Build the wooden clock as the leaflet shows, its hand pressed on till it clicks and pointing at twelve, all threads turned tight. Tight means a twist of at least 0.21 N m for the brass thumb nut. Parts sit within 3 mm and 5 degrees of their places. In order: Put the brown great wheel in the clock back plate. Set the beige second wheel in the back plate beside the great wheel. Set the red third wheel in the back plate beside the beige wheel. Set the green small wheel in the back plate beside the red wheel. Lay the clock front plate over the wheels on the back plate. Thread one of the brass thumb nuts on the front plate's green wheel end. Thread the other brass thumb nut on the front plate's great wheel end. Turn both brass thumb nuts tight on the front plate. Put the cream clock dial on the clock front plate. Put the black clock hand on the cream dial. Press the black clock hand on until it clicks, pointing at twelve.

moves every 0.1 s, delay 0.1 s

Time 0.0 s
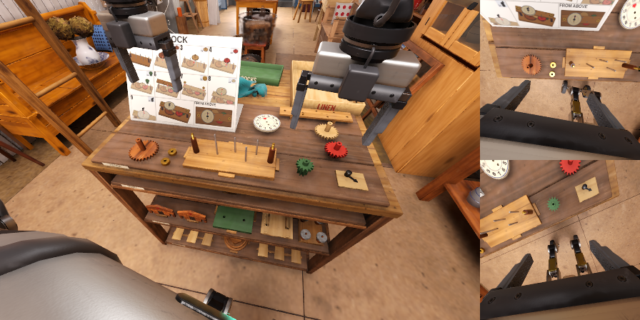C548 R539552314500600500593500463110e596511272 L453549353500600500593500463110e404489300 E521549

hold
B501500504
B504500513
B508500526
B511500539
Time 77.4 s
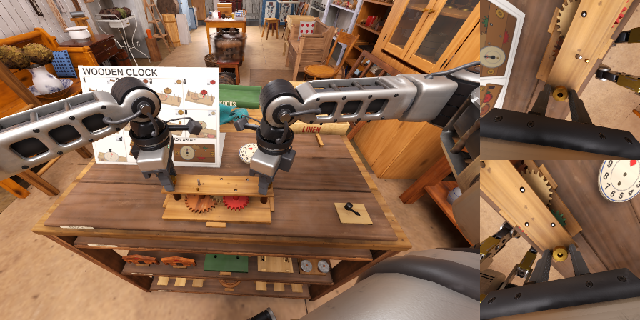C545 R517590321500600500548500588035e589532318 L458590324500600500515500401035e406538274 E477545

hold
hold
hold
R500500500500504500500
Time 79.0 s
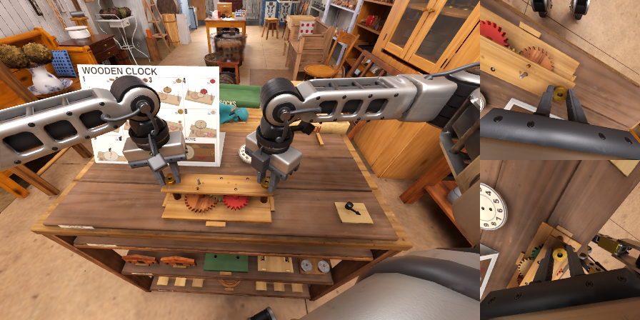C545 R517590321500600500559500420025e589533318 L458589324500600500401500488025e405535274 E477545

R500500500500551500500e500498500 L500500500500552500500
R500500500500551500500 L500500500500552500500
R500500500500552500500 L500500500500552500500
R500500500500552500500 L500500500500551500500
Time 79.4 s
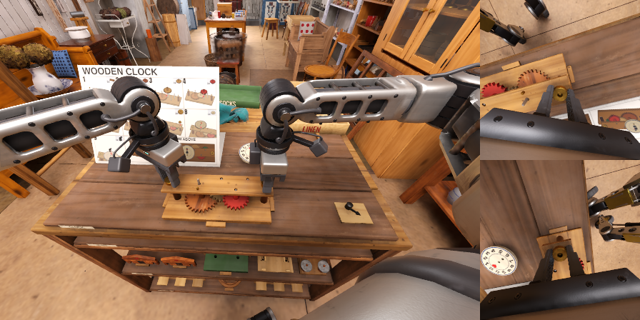C545 R517590321500600500485500401025e589533318 L458590324500600500422500562025e405534274 E477545

R500500500500552500500 L500500500500551500500
R500500500500551500500e501498500 L500500500500552500500
R500500500500551500500 L500500500500552500500
R500500500500552500500 L500500500500552500500
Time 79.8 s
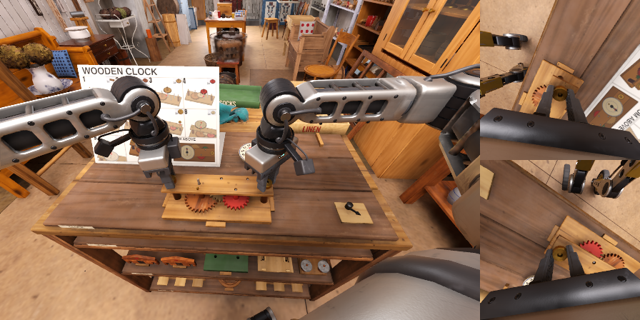C545 R517590321500600500426500433025e589534318 L458590324500600500479500598025e405534274 E477545

R500500500500552500500 L500500500500551500500
R500500500500552500500 L500500500500551500500
R500500500500551500500 L500500500500552500500
R500500500500551500500e501499500 L500500500500552500500
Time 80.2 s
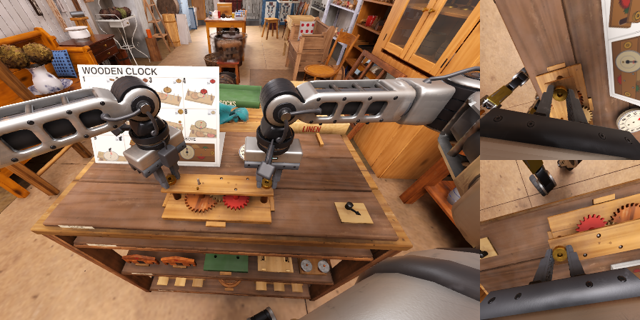C545 R517590321500600500401500516025e589534318 L458590324500600500562500578025e405533274 E477545

R500500500500552500500 L500500500500551500500
R500500500500552500500 L500500500500551500500
R500500500500552500500 L500500500500552500500
R500500500500548500500 L500500500500552500500
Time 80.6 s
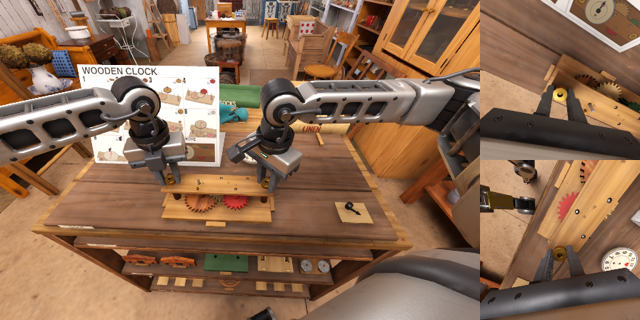C545 R517590321500600500442500581025e589535318 L458590324500600500599500511025e405533274 E477545

R500500500500530500500 L500500500500552500500
L500500500500548500500
L500500500500530500500
hold
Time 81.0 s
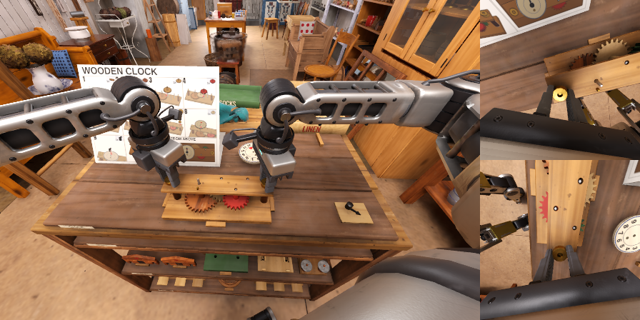C545 R517590321500600500474500597025e589536318 L458590324500600500582500442025e405532274 E477545

hold
hold
R500500500500500500510 L500500500500500500510
hold
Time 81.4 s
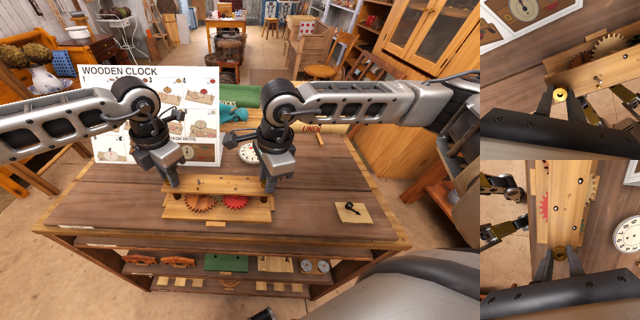C545 R517590321500600500474500597026e589536318 L458590324500600500580500439025e405532274 E477545

hold
hold
L500500500500488500500
L500500500500467500500
